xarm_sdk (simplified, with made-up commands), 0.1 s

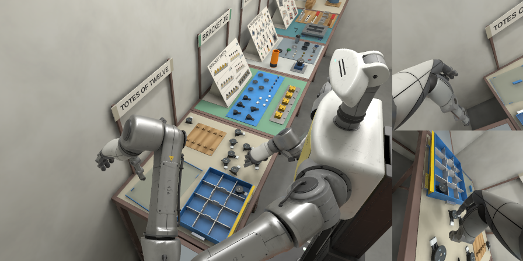R 315 -193 79, 31 -24 -92, 68 73 4, 30, tips 13 19 134, 16 83 135, 7 47 80, -11 43 71. L 601 305 490, 0 0 -100, -100 0 0, 104, tips 9 10 133, 25 -112 135, 6 -113 135, -11 -113 131. Base. Camera 185 668 1133, 32 -64 -70, -91 -41 -3
right.set_servo_cartesian([315.4, -192.7, 78.9, 177.5, 22.8, 136.0])
right.set_gripper_position(243)
right.move_thumb(13.4, 19.0, 134.1)
right.move_index(16.3, 82.7, 135.5)
right.move_middle(7.0, 47.0, 79.7)
right.move_ring(-10.7, 43.3, 71.2)
left.set_servo_cartesian([600.9, 305.4, 490.5, 179.9, -0.1, -90.0])
left.set_gripper_position(850)
left.move_thumb(8.8, 9.9, 133.1)
left.move_index(24.9, -112.5, 134.8)
left.move_middle(6.4, -112.6, 135.3)
left.move_ring(-11.4, -113.3, 131.3)
base.move(0.0, 0.0, 0.0)

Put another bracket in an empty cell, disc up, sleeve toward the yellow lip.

right.set_servo_cartesian([308.0, -260.6, 78.4, 177.5, 23.2, 133.0])
right.set_gripper_position(242)
right.move_thumb(13.3, 19.2, 134.1)
right.move_middle(7.0, 47.0, 79.8)
right.move_ring(-10.7, 43.3, 71.3)
left.set_servo_cartesian([601.0, 305.8, 490.2, 179.9, 0.0, -89.9])
base.move(0.1, 0.2, 0.0)
